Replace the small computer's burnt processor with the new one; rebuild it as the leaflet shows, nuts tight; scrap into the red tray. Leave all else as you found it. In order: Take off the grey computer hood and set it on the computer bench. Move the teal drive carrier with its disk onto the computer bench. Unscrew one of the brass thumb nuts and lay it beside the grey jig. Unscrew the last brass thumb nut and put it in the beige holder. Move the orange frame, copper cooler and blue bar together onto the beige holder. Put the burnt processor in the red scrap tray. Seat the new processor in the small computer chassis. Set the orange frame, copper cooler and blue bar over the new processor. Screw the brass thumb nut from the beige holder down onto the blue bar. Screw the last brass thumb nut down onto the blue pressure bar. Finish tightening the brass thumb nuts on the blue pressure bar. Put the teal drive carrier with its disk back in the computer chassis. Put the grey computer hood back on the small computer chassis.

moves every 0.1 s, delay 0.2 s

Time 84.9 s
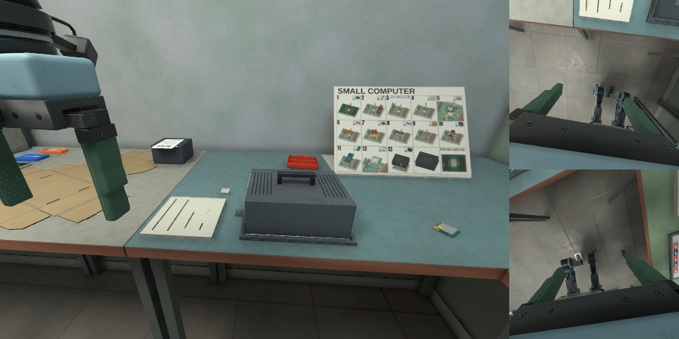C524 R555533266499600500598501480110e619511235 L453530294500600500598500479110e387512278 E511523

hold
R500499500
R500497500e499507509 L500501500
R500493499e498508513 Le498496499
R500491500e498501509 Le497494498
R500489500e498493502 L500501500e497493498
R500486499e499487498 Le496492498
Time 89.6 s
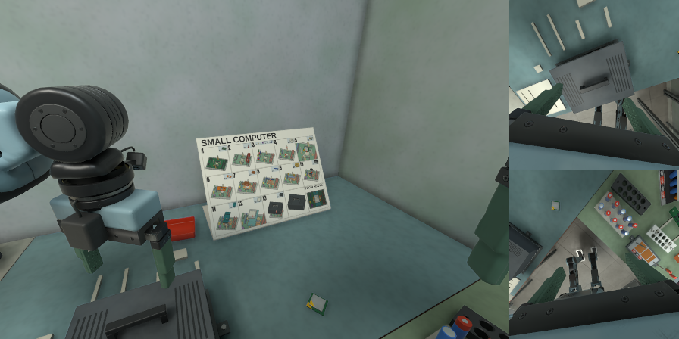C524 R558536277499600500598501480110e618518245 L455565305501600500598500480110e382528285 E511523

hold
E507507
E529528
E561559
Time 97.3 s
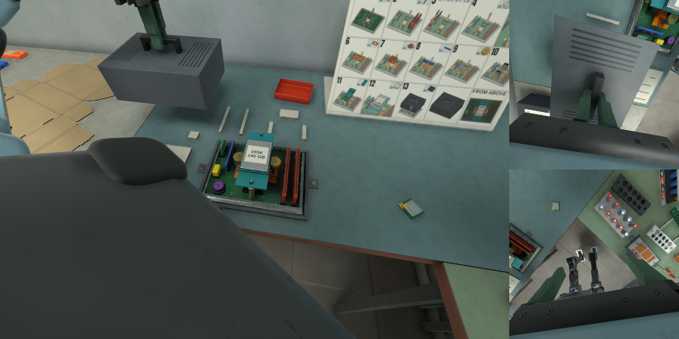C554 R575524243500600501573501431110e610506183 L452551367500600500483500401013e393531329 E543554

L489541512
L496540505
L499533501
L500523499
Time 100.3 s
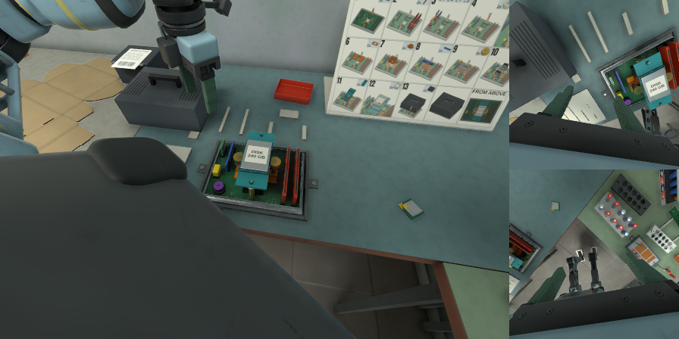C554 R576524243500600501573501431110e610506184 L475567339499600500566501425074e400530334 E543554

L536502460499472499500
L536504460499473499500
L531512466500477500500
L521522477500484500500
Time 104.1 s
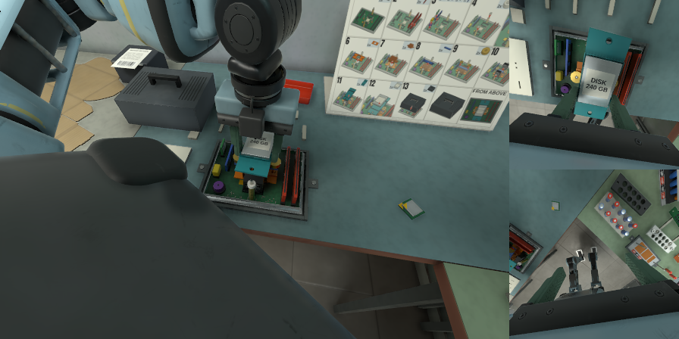C554 R575524243500600501573501431110e610506184 L501576312500600500597500476057e430521343 E543554

L511500530501533500500
L511500530501533500500
L510500530500533500500e505502501
L510500530500532500500e505501501
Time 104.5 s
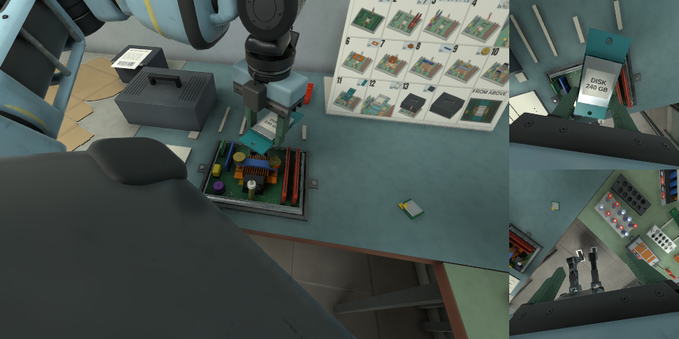C554 R575524243500600501573501431110e610506184 L506575326500600500572500431057e430523343 E543554

L511500530500532500500e507501501
L511501529500533500500
L510505529500533500500
L510514529501532499500
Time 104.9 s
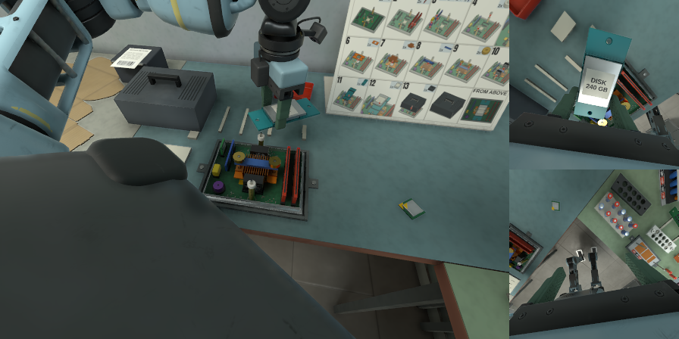C554 R575523243500600501573501431110e610506184 L510574339499600499532500405057e433523344 E543554

L508527525501527499500
L506538516500519500500
L503540508500510500500e505515502
L501534503e501510501
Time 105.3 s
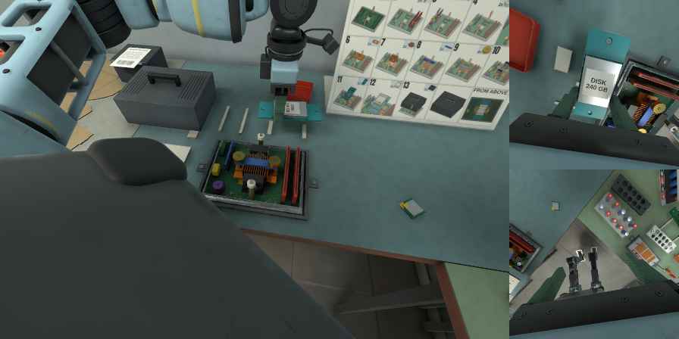C554 R575523243500600501573501431110e610506184 L514583351500600500489500401057e437527345 E543554

L500524501
L499516500500500500500
L500508499
hold
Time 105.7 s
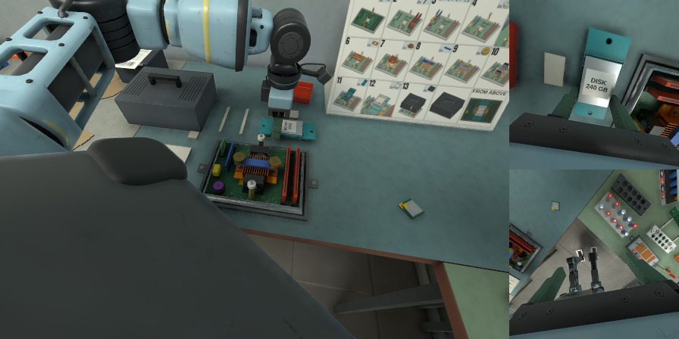C554 R575524243500600501573501431110e610506184 L515597352500600500483500401057e438534346 E543554

hold
L500501500499501500512
hold
L500501500500500500500
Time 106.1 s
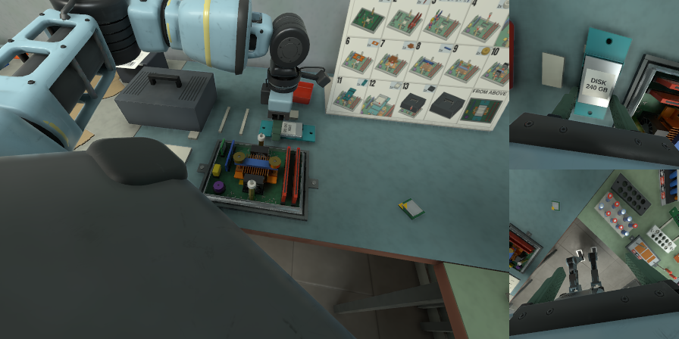C554 R575524243500600501573501431110e610506184 L515598352500600500483501401057e438534346 E543554

hold
L499498499
L499493500
L500486499
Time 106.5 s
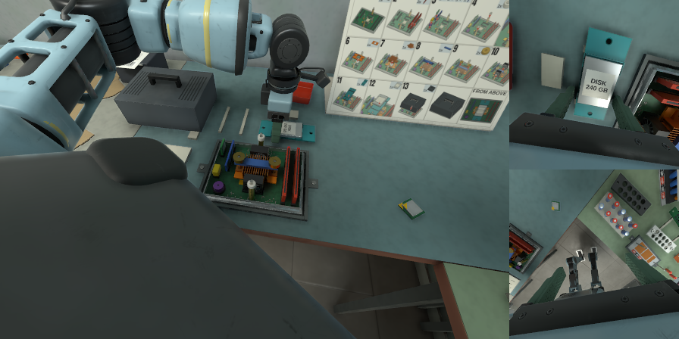C554 R575524243500600501573501431110e610506184 L515598352500600500483500401069e438535346 E543554

L500477498
L500469493500503500500
Re500500500 L498464484500506500500e498483498
L497467473500510501495
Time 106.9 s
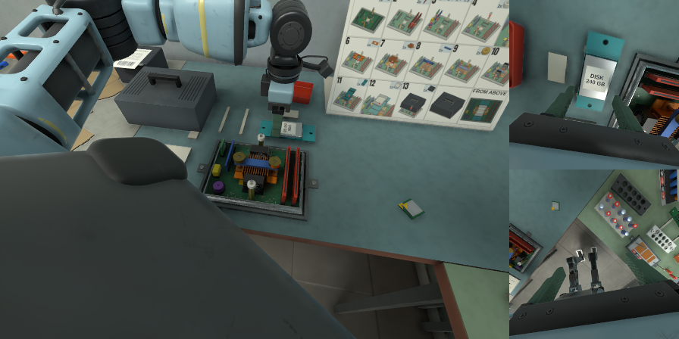C554 R575524243500600501573501431110e610506184 L515592352500600500483500401069e438533346 E543554

L495477462500514501500
L495488455499517500495
L494495453499518500500
L494500454499518500495e503495499
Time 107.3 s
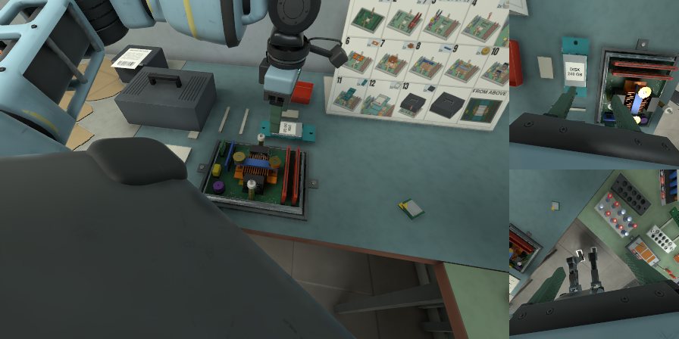C554 R575524243500600501573501431110e610506184 L514579340500600501468501405064e436527345 E543554

L495504456500517500500
L496510466500513500495
L498516482499507500500
L499518493499503500495
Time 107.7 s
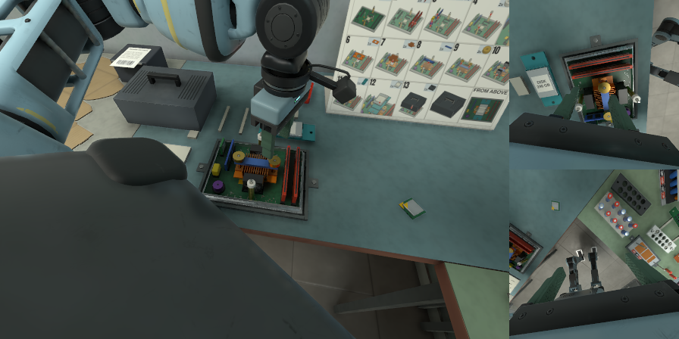C554 R575523243499600501573501431110e610506184 L510578318500600501442501418049e437524345 E543554

L500514498
L500508500500500500495
hold
L500501500500500500496
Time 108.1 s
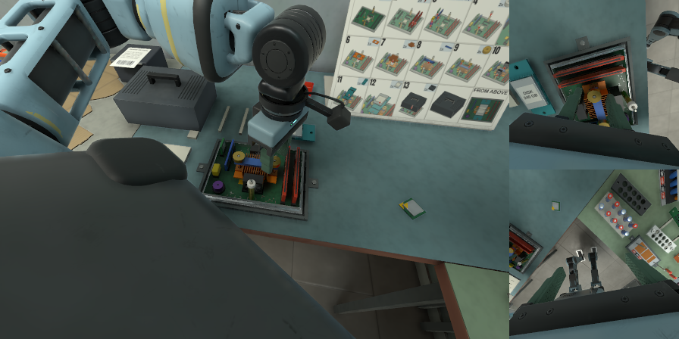C554 R575523243500600501573501431110e610506184 L510584315500600500439500421044e439527345 E543554

hold
hold
L500500500500500500465
hold
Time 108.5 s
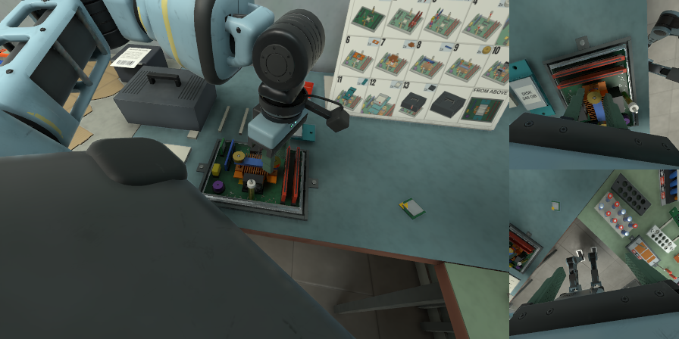C554 R575523243500600501573501431110e610506184 L510585315500600500439500421035e439528345 E543554

hold
hold
L500500500500488500500
L500500501500466500500
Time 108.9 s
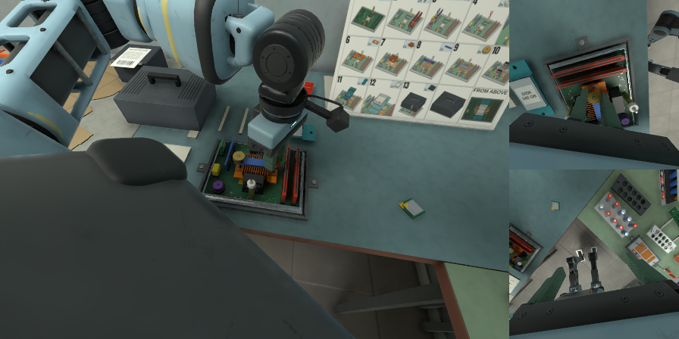C554 R575523243500600501573501431110e610506184 L510585315500600500439500421022e439528345 E543554

L500500500500451500500e501495499
L500500501500446500500
L500500501500446500500
L500500501500445500500e500496499
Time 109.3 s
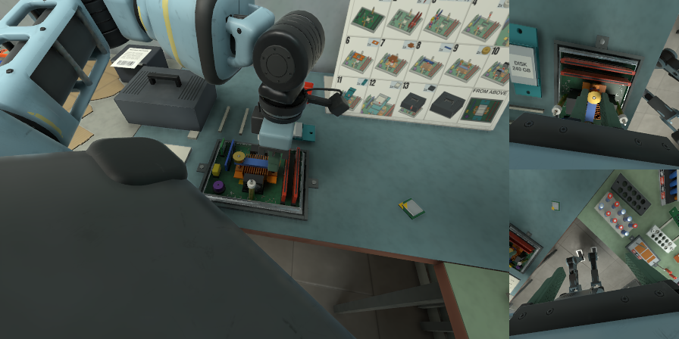C554 R575524243500600501573501431110e610506184 L510586315500600500487500401022e439528345 E543554

L500500501501458500500
L500500501501480500500
hold
hold
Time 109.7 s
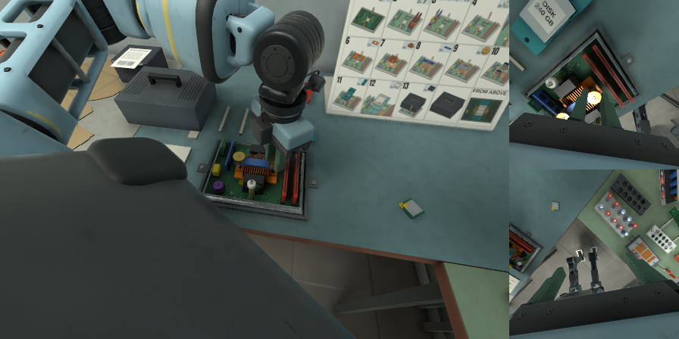C554 R575524243500600501573501431110e610506184 L510586315500600500552500415022e439526345 E543554

L500500501500500500510
L500500501500500500509
hold
hold
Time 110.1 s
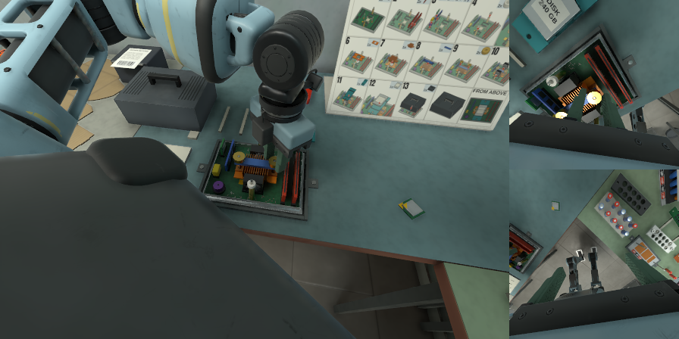C554 R575524243500600501573501431110e610506184 L510586315500600499554499416032e438526345 E543554

L501500500
L505500501
L508500501
L504500498
L498500494
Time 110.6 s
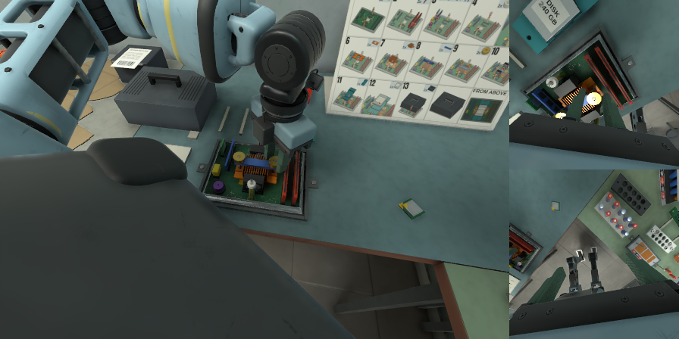C554 R575524243500600501573501431110e610506184 L511586316500600500554500416031e439526345 E543554

L491499490
L487499486
L492500484500500500500
L500500484
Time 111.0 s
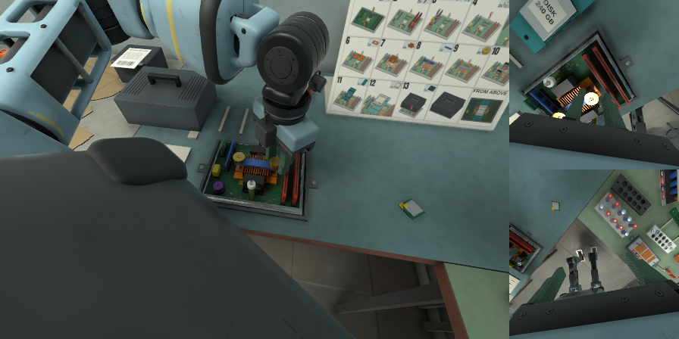C554 R575524243500600501573501431110e610506183 L510586314500600500554500416032e440526345 E543554

L509500484
L514500489
L518500498
L519500507e512496499
